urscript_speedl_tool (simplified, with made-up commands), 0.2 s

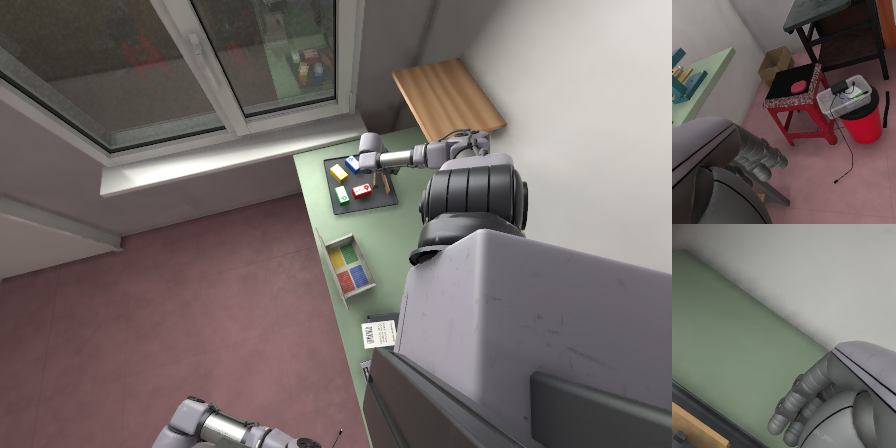R 221 826 574, 0 100 0, 98 0 19, 15, tips 15 32 124, 22 62 126, 5 62 125, -11 40 66, -27 38 60. L -319 854 -372, -9 100 -1, -78 -6 62, 96, tips 15 12 123, 26 -105 124, 5 -106 125, -16 -106 122, -40 -102 103. Base. Head -74 69. Camera 923, 0 93 36, 100 0 0

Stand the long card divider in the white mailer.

right: speedl(in_tool([0.014, 0.016, 0.130, 0.00, 0.00, 0.00]), a=5)
right: rq_move(212)
right: set_thumb([0.000, 0.000, 0.000])
right: set_index([0.000, 0.000, 0.000])
right: set_middle([0.000, 0.000, 0.000])
right: set_ring([0.000, 0.000, 0.000])
right: set_little([0.000, 0.000, 0.000])
left: speedl(in_tool([0.000, 0.000, 0.000, 0.00, 0.00, 0.00]), a=5)
left: rq_move(0)
left: set_thumb([0.000, 0.000, 0.000])
left: set_index([0.000, 0.000, 0.000])
left: set_middle([0.000, 0.000, 0.000])
left: set_ring([0.000, 0.000, 0.000])
left: set_little([0.000, 0.000, 0.000])
set_base([0.000, 0.000, 0.00])
set_head([0.00, 0.00])
